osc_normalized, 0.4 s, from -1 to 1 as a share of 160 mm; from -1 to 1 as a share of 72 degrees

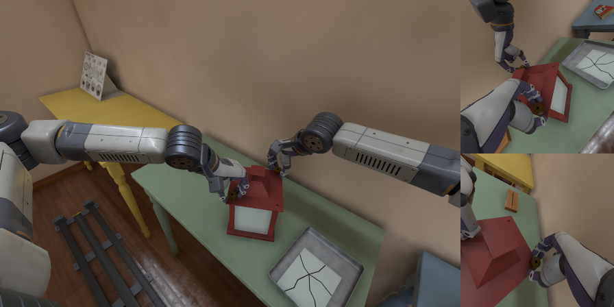R 614 57 971, -1 -1 -100, 74 67 -1, 30, tips 15 24 124, 24 69 126, 6 69 125, -10 40 65, -21 39 57. L 466 158 969, 0 1 -100, -79 61 1, 28, tips 15 -25 124, 24 -68 125, 7 -68 125, -10 -41 62, -22 -39 56. Base. Camera 130 31 1404, 73 28 -62, 36 -93 0

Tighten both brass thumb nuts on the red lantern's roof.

[-0.003, -0.001, 0.000, -0.002, 0.001, 0.475, 0.38, 0.000, 0.000, 0.000, 0.000, 0.000, 0.000, 0.000, 0.000, 0.000, 0.000, 0.000, 0.000, -0.001, -0.001, 0.006, 0.003, -0.001, 0.008, -0.002, 0.000, 0.474, 0.41, 0.000, 0.000, 0.000, 0.000, 0.000, 0.000, 0.000, 0.000, 0.000, 0.000, -0.001, 0.015, 0.004, -0.003, 0.006, 0.000, 0.000, 0.000]
